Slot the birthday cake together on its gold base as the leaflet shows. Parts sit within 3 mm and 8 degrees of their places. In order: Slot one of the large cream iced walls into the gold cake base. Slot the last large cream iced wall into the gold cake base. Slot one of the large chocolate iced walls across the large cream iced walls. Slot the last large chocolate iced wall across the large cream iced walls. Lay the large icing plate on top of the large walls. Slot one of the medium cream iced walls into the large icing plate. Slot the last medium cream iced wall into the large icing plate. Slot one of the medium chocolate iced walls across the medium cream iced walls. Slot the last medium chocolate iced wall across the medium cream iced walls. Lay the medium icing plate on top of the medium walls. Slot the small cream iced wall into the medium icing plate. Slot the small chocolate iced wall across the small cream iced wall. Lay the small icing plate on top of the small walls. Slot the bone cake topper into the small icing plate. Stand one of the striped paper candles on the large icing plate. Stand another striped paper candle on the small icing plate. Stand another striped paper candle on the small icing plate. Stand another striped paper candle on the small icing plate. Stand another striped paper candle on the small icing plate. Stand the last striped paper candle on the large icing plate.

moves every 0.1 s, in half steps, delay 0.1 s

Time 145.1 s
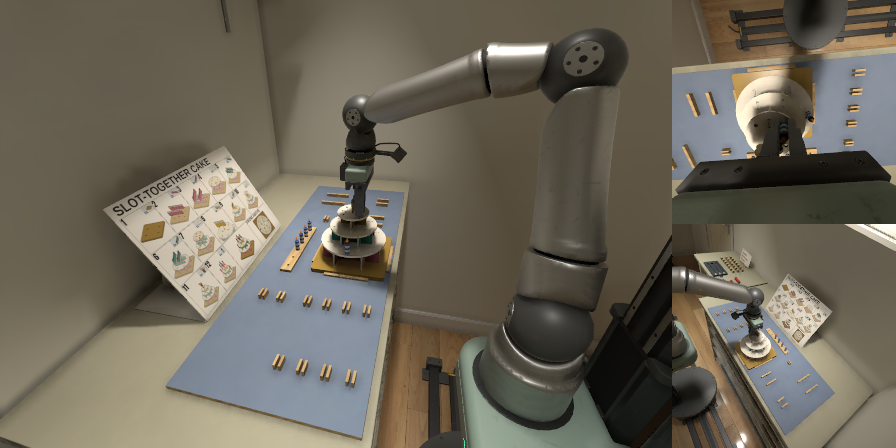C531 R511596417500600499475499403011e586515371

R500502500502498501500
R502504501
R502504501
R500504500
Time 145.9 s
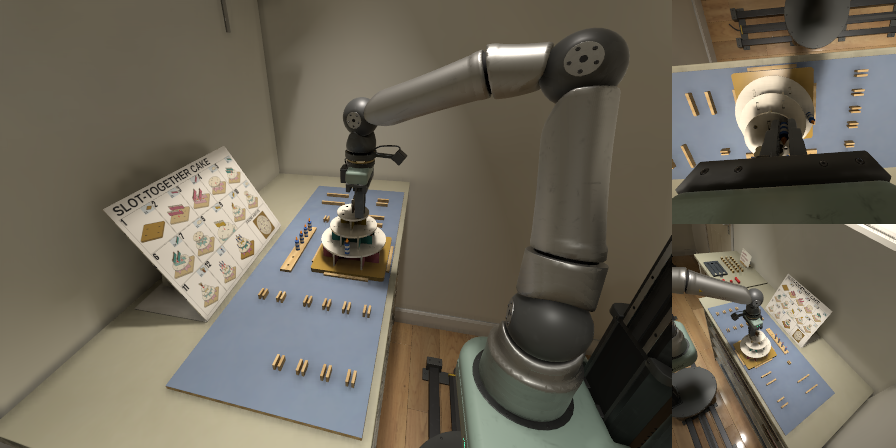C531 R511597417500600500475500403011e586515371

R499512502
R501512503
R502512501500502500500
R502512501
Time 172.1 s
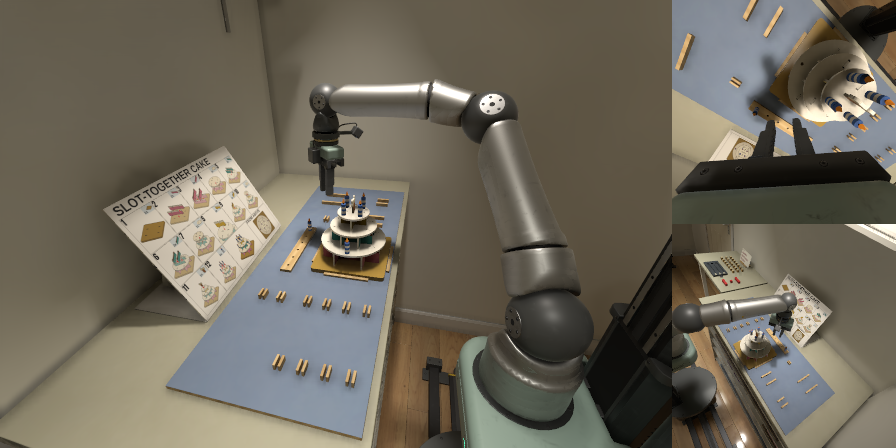C531 R488594444496600494552497415024e571540407

R479530520501464503500
R479530520499464502500
R478530522498464503500
R476530521498464503500
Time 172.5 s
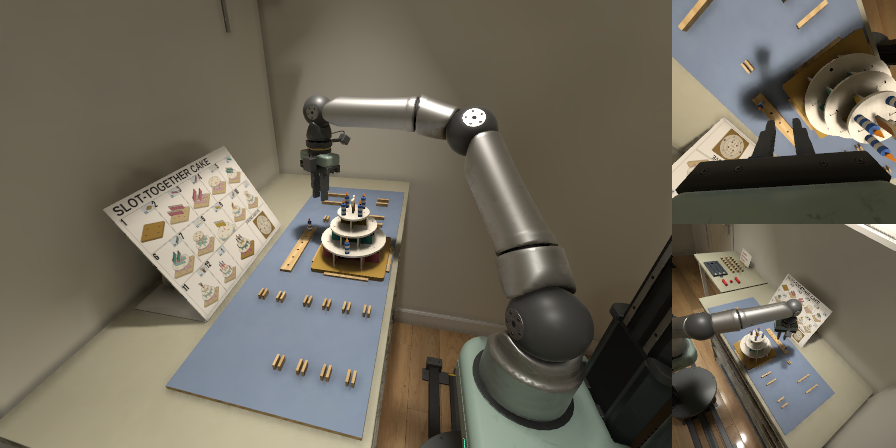C531 R483601449496600493574498433024e566548412

R479530520499464502500
R476532521499464502500
R478532522501464503500
R478532522501464503500
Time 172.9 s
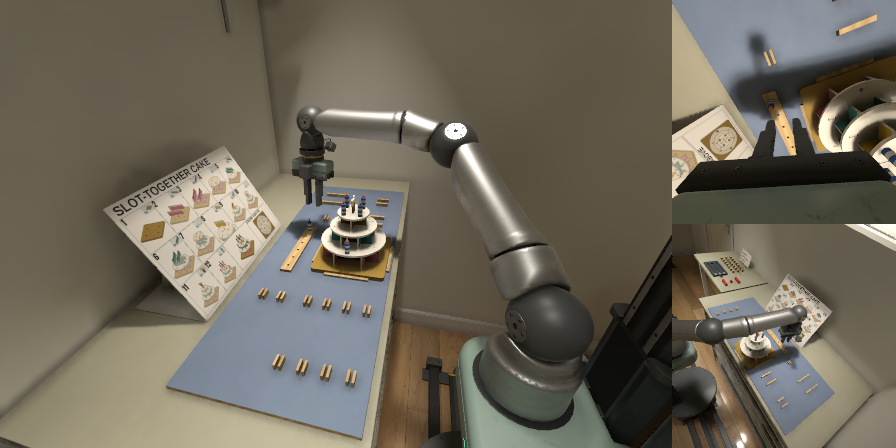C531 R478608453497600491590499457024e560556416

R481536517499470502500e476540516
R485544514499476502500
R492538509499486502500
R498526503
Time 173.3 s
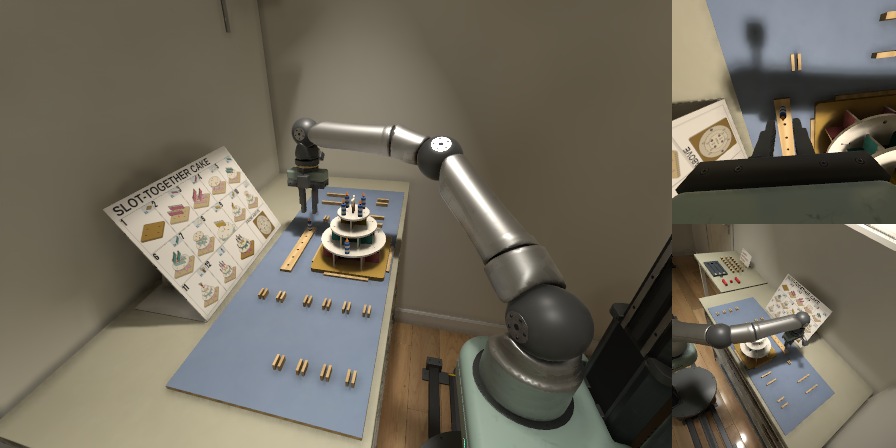C531 R475616456498599489597500474024e556564419

R500514500
R500506500
hold
hold
R500510500
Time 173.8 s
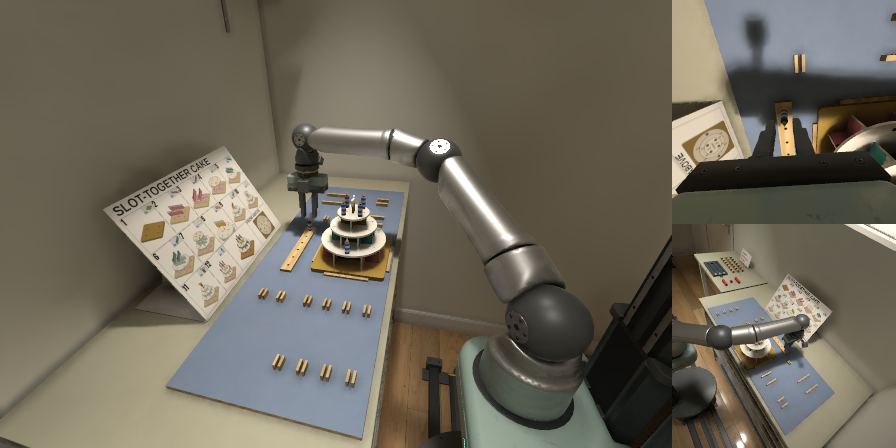C531 R475618456498599489597500474024e556564419

R499522497
R499532497502500501500
R499534497
R499528497
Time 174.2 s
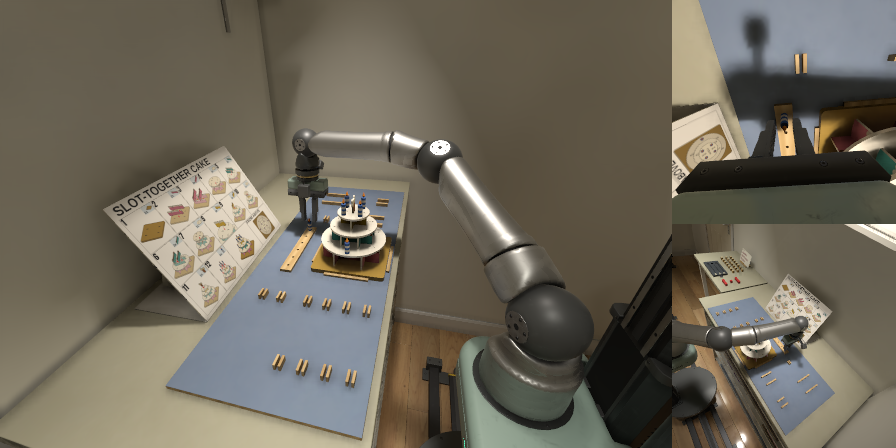C531 R475624456497599490597500474024e557566421

R499518497
R500508500
hold
hold
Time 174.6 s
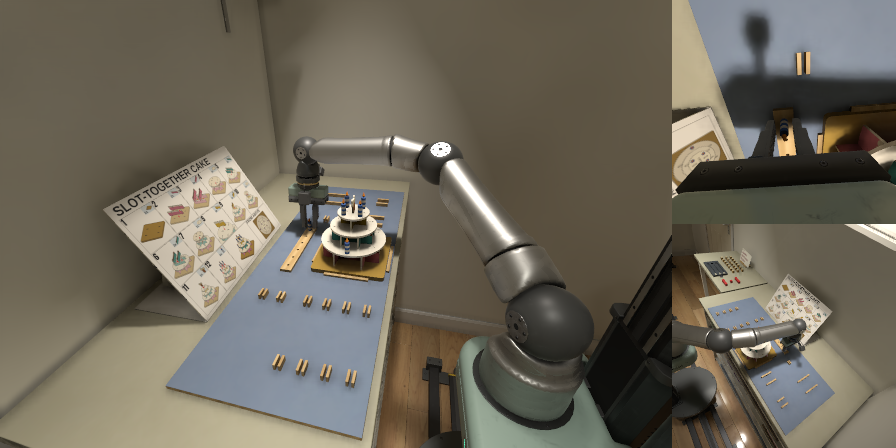C531 R475627456497599490597500474024e557566421

R500500500500500500484
hold
hold
R500500500500500500496
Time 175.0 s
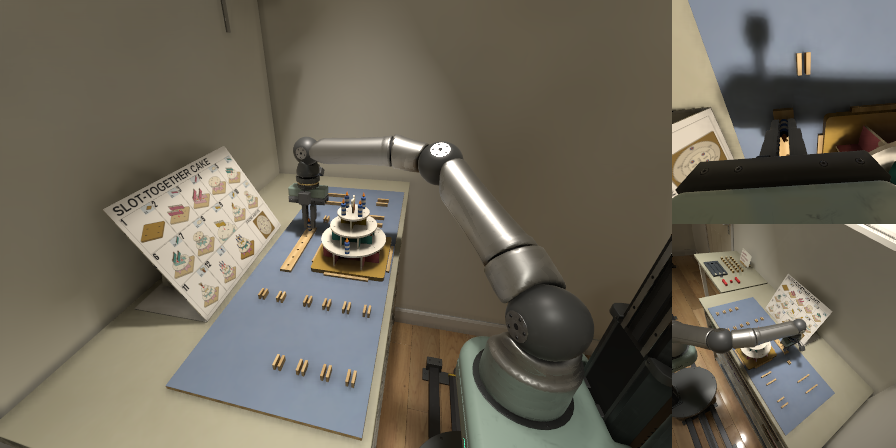C531 R475627456497599490597500474011e557566421

R501496498500500500496
R504476498
R512454495
R539440486e542466492
R568438475
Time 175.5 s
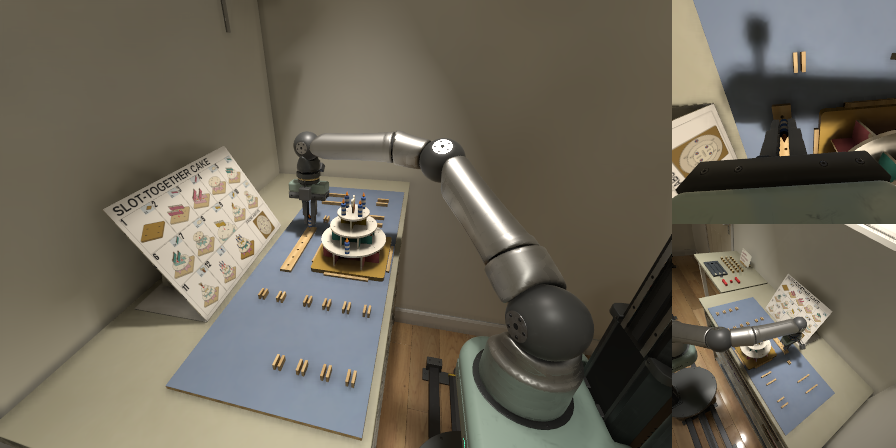C531 R477620455497599490597500474011e562561420

R584438468
R586442465498500499500
R588444466e586454472
R588448466e585460471
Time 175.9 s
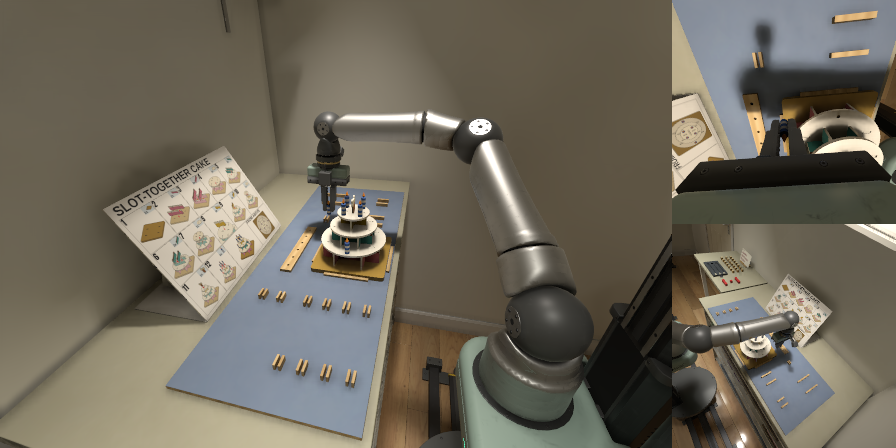C531 R495607448497600491597501474011e582549414

R578466470
R564486475
R537514485
R513534494498500499500
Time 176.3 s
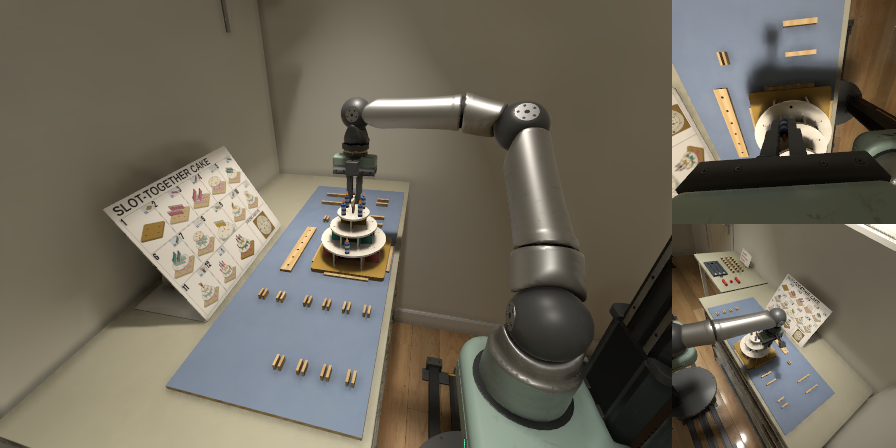C531 R511601442497599490597500474011e595544409

R502542501
R500540500
R500534500
R500526500
